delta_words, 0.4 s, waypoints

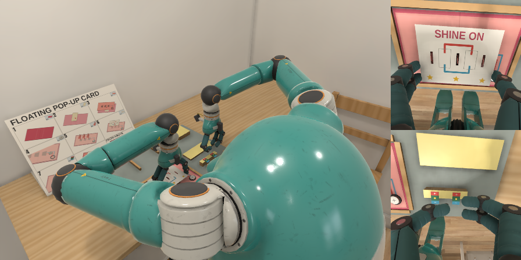R 50 615 800, 3 100 2, 62 -3 79, 17, tips 0 -18 130, 12 17 131, -12 16 131. L -101 635 638, -1 100 -1, 70 2 72, 117, tips 0 69 146, 12 -66 147, -12 -66 147. Base. Camera 1528, -2 55 83, 100 3 0

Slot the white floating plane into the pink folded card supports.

Rt500500500i500500500m500500500 L down 4 close 2t500500500i500500500m500500500 B500500500
